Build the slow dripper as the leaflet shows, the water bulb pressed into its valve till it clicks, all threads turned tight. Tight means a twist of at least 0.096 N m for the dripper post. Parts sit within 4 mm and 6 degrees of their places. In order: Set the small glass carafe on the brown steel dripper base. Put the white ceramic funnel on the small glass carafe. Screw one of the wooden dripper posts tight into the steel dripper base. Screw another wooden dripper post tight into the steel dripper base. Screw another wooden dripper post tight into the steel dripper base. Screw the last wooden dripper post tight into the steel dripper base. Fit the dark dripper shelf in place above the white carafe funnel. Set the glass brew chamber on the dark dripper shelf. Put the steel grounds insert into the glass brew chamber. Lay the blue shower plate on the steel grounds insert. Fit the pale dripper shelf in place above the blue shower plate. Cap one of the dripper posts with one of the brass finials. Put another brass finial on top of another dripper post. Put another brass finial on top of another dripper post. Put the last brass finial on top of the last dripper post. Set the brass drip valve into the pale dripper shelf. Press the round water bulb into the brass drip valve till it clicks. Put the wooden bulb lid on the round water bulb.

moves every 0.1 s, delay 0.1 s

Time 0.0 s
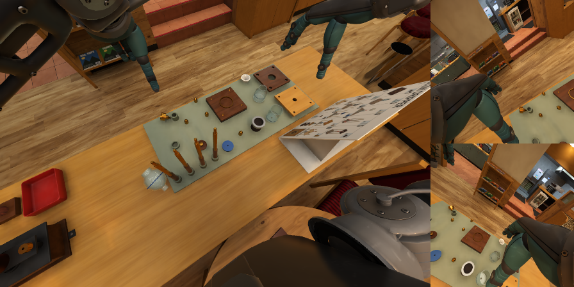C567 R549558328500600501448499585096t515488623i521606624m504606625r487607622e635526255 L457556317500600500552500414096t515512623i521394624m504394625r487393622e409536232 E469567

hold
R500498500 L500498500
R500494500e500494500 L500494500e500494500
R500489500e500488500 L500489500e500488500
R500483500e500482500 L500483500e500482500
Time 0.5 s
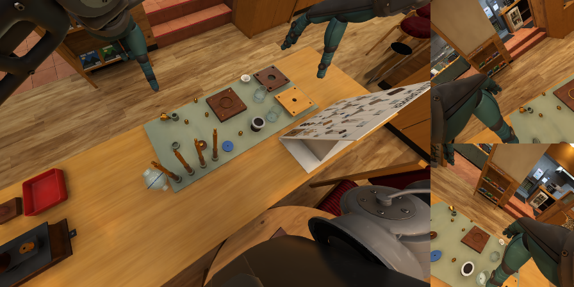C567 R549557328500600501448499585096t515488623i521606624m504606625r487607622e635526256 L457555317500600500552500414096t515512623i521394624m504394625r487393622e410536233 E469567

R500478500e500480500 L500479500e500480500
R500474500e499478501 L500474500e501477500
R500475500e499478501 L500475500e501477500
R500477500e500479500 L500477500e501478500
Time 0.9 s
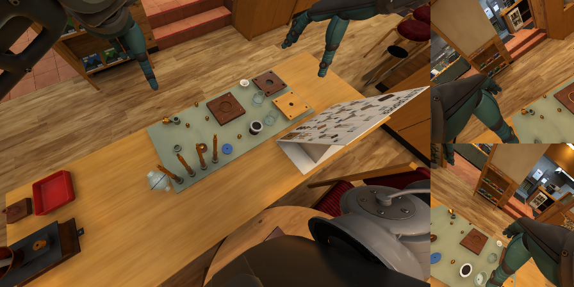C567 R553557330500600501448499586096t515488623i521606624m504606625r487607622e639528257 L462556319500600500551500414096t515512623i521394624m504394625r487393622e414538234 E469567

R500479500e500480500 L500479500e500480500
R500481500e500480500 L500480500e500480500
R500480500e500479500 L500480500e500480500
R500481500e500479500 L500481500e500480500
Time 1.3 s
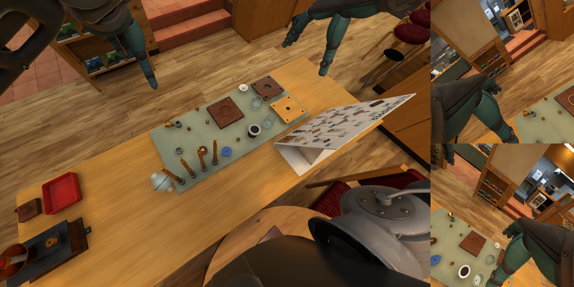C567 R553555330500600501449499586096t515488623i521606624m504606625r487607622e638526257 L462554320500600500551500414096t515512623i521394624m504394625r487393622e414535235 E469567

R500479500e500479500 L500480500e500479500
R500479500e500479501 L500479500e500479500
R500478500e500479500 L500478500e500478500
R500481500e500479500 L500480500e500480500
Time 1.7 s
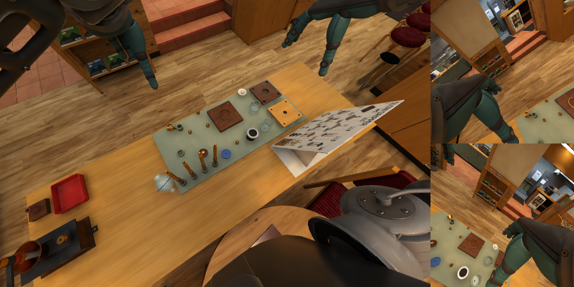C567 R555559334500600501448499586096t515488623i521606624m504606625r487607622e640530261 L463558323500600500551500414096t515512623i521394624m504394625r487393622e415539239 E469567

R500479500e500479500 L500479500e500480500
R500479500e500479500 L500480500e500479500
R500480500e500479500 L500480500e500479500
R500480500e500479500 L500480500e500479500
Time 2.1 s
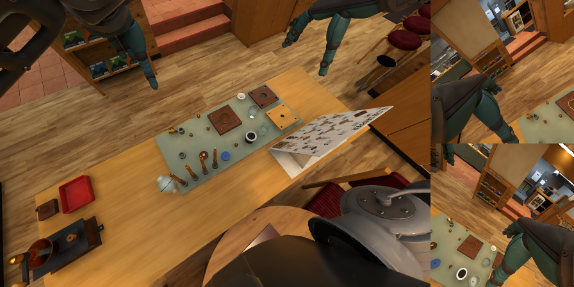C567 R552555327500600501449499586096t515488623i521606624m504606625r487607622e636526253 L460554317500600500550500413096t515512623i521394624m504394625r487393622e411535233 E469567

R500478500e500479500 L500478500e500479500
R500480500e500479500 L500480500e500480500
R500485500e501480500 L500485500e498482500
R500491500e501486500 L500491500e498487500
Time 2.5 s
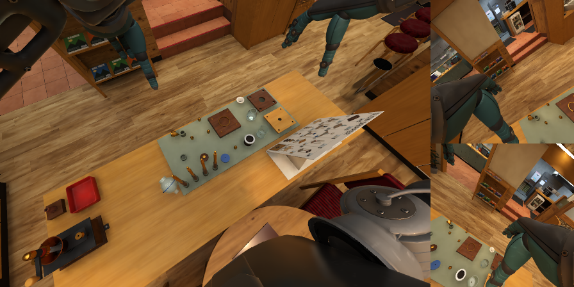C567 R552557331500600501449499586096t515488623i521606624m504606625r487607622e637527257 L460556321500600500551500414096t515512623i521394624m504394625r487393622e412537237 E469567

Re500494500
hold
hold
hold
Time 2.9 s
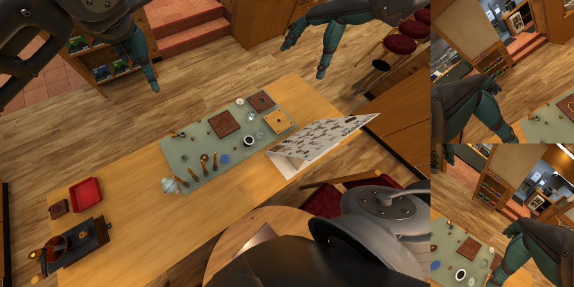C567 R552560330500600501448499586096t515488623i521606624m504606625r487607622e638528257 L460559319500600500551500414096t515512623i521394624m504394625r487393622e412538235 E469567

L500499500
B500500502
B500501511
B500503528
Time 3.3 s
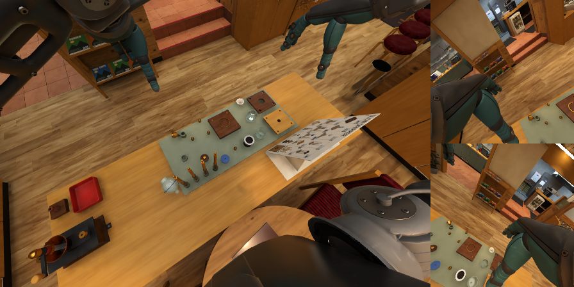C567 R552560330500600501448499585096t515488623i521606624m504606625r487607622e638528257 L460559319500600500551500414096t515512623i521394624m504394625r487393622e412538235 E469567

B500505546
B500506558
B501507563
B501507561
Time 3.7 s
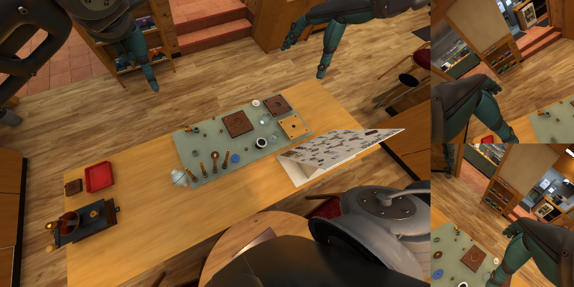C567 R550559330500600501447499585096t515488623i521606624m504606625r487607622e638528255 L458558317500600500553500415096t515512623i521394624m504394625r487393622e412538234 E469567

B501506552
B501504537
B500501518
hold
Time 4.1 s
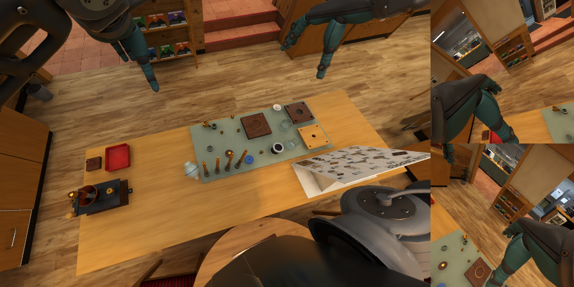C567 R552560330500600501448499586096t515488623i521606624m504606625r487607622e638528256 L461558320500600500551500414096t515512623i521394624m504394625r487393622e413538236 E469567

hold
hold
hold
hold
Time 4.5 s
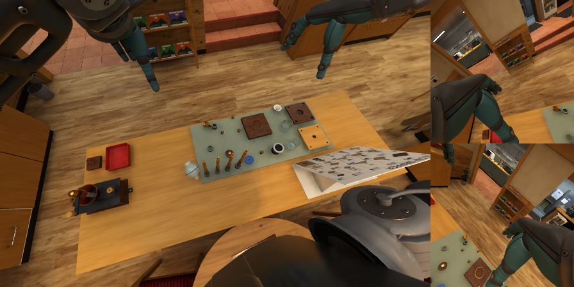C567 R553560330500600501449499586096t515488623i521606624m504606625r487607622e638528256 L462559320500600500551500414096t515512623i521394624m504394625r487393622e413538236 E469567

hold
hold
Ri501500500r500495501
Rm501500500r500472499
Ri502500500m502500500r501440477
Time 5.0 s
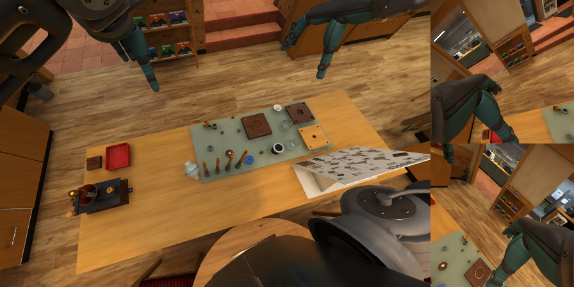C567 R553560330500600501449499586096t515488623i522605624m504606625r487603622e638528256 L462558320500600500551500414096t515512623i521394624m504394625r487393622e413538236 E469567

Rr502442452
Rr505469452
Rr502493469
Rr500500489
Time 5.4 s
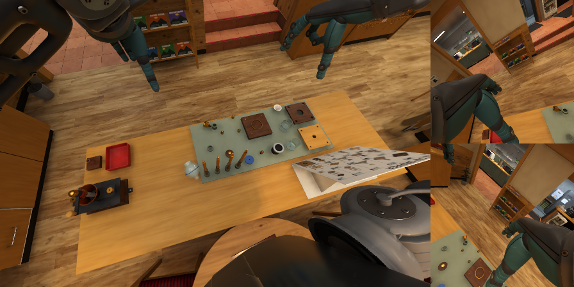C567 R553560330500600501449499586096t515488623i523606624m506606625r490540574e638528256 L462558320500600500551500414096t515512623i521394624m504394625r487393622e413538236 E469567

Rr500500495
R502504501t500509501i500488501m500491500
R507515504t500512501i500485501m500488500
R513527506t500514501i501487500m500488500
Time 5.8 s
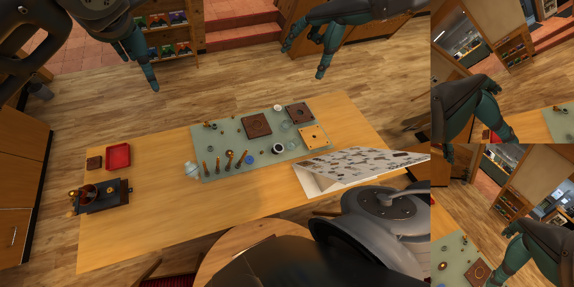C567 R554561331500600501449499586091t515493624i523598626m506601625r490540567e638528256 L462558320500600500551500414096t515512623i521394624m504394625r487393622e413538236 E469567

R518537509t500512500i501489500m500488500
R521543511t500513500i500489500m500488500
R522546511t500505500i500495500m500489500e503503489
R523547511t500505500i500496500m500495500
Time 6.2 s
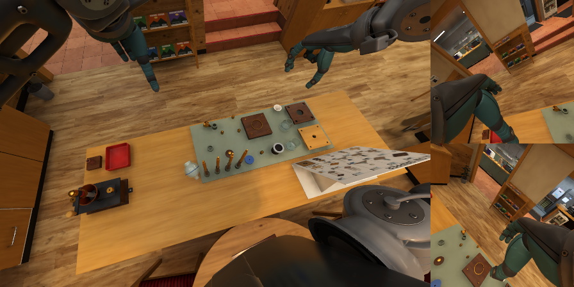C567 R562577335499600501449499586060t515509624i524582625m506585625r490540566e641533253 L462558320500600500551500414096t515512623i521394624m504394625r487393622e413538236 E469567

R523547511i500498500
R523546512500501500500t501519498i499490499m500493498r500500498
R523546512t500502500i500498500m500498500r500500499
R523547512i500502500
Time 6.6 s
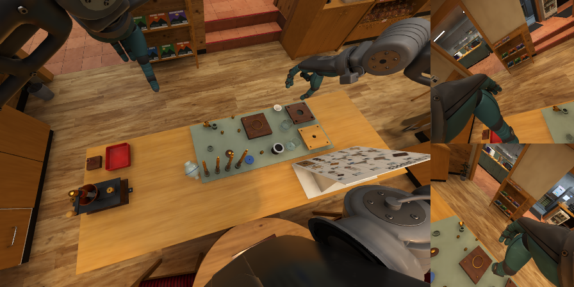C567 R572597340499600500450499586042t516520624i523576625m506578624r490541565e642534251 L462559320500600500551500414096t515512623i521394624m504394625r487393622e413538236 E469567

R523547511r500500501
R523546511
R523546511
R523547512
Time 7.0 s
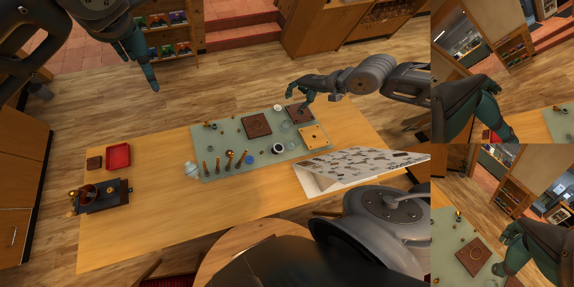C567 R582617345499600501450499587051t515513624i524580625m506580625r490540566e643536254 L462559320500600500551500414096t515512623i521394624m504394625r487393622e413538236 E469567

R523547511
R523546511500501499500
R523546511
R523546512
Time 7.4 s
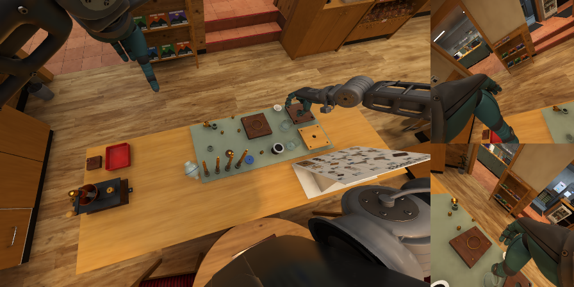C567 R591637350500600500451499587052t515513624i524580625m506580625r490540566e643541262 L462559320500600500551500414096t515512623i521394624m504394625r487393622e413538236 E469567

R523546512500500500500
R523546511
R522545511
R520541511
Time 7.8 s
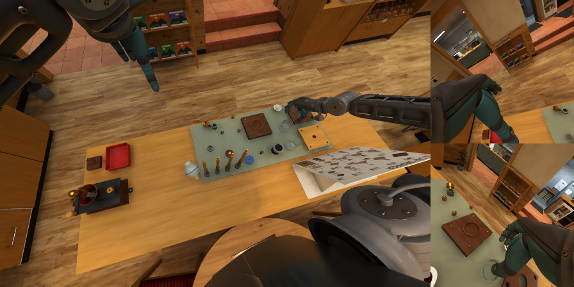C567 R601657354499600500451500587052t515513624i524580625m506580625r490540566e643551270 L462558320500600500551500414096t515512623i521394624m504394625r487393622e413538236 E469567

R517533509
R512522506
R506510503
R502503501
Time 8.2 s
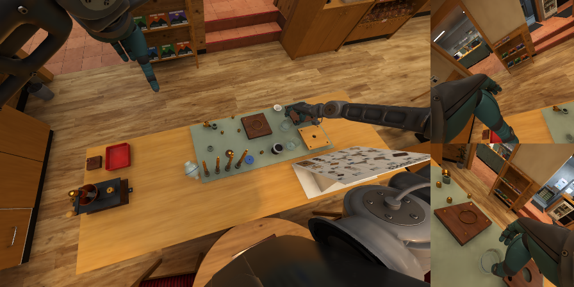C567 R607669358500600500451499587052t515513624i524580625m506580625r490540566e642561275 L462558320500600500551500414096t515512623i521394624m504394625r487393622e413538236 E469567

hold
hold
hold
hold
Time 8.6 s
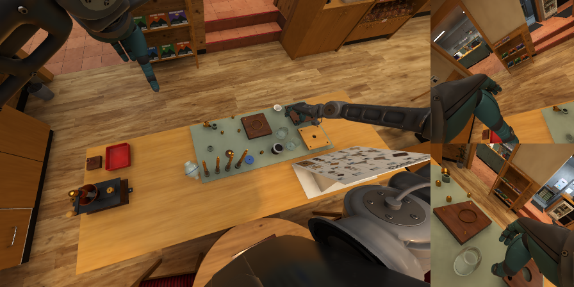C567 R608670358500600500451499587052t515513624i524580625m506580625r490540566e642561275 L462559320500600500551500414096t515512623i521394624m504394625r487393622e413538236 E469567

hold
R501498500499504499500
R501497500499507499500
R500496500500508499500
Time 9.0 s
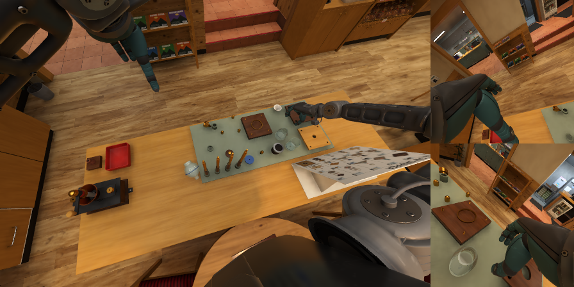C567 R608669358501600500454501589052t515513624i524580625m506580625r490540566e642560276 L462559320500600500551500414096t515512623i521394624m504394625r487393622e413538236 E469567

R500495500500508500500
R499494500500510500500
R500493501500513499500
R499492501501515499500
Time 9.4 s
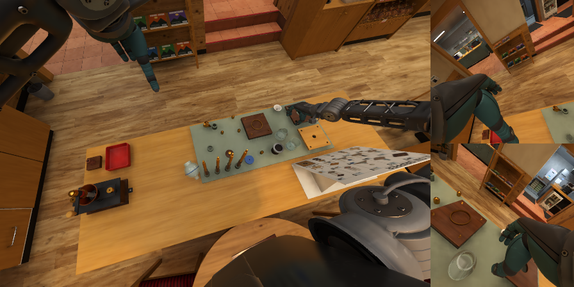C567 R607667358501600499466501594052t515513624i524580625m506580625r490540566e641557276 L462559320500600500551500414096t515512623i521394624m504394625r487393622e413538236 E469567

R499492500500516499500
R498495497500520498500
R496498494500525497500
R493501491501529498500
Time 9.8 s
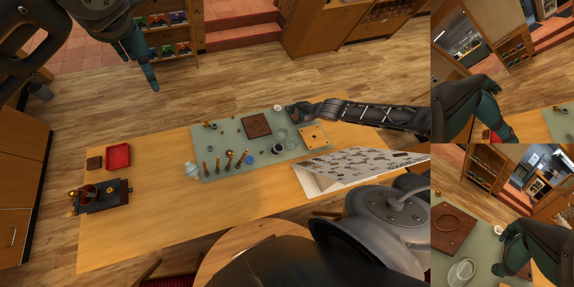C567 R607665357503600498492502600052t515513624i524580625m506580625r490540566e643559273 L462559320500600500551500414096t515512623i521394624m504394625r487393622e413538236 E469567

R492504489500530498500
R491506489500529498500
R491506488500529497500
R491506488500529497500
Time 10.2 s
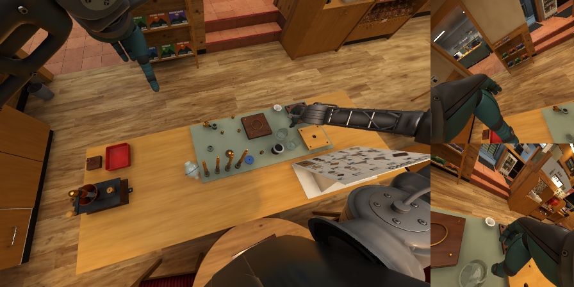C567 R603666352504600497535502594052t515513624i524580625m506580625r490540566e642563275 L462559320500600500551500414096t515512623i521394624m504394625r487393622e413538236 E469567

R492506488499529498500
R493505490499524498500
R495504492500519498500
R497502496500511499500
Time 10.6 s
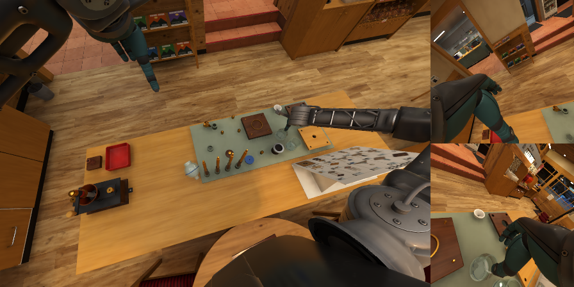C567 R600669347505600494567501574052t515513624i524580625m506580625r490540566e639568282 L462558320500600500551500414096t515512623i521394624m504394625r487393622e413538236 E469567

hold
R500500500
hold
hold
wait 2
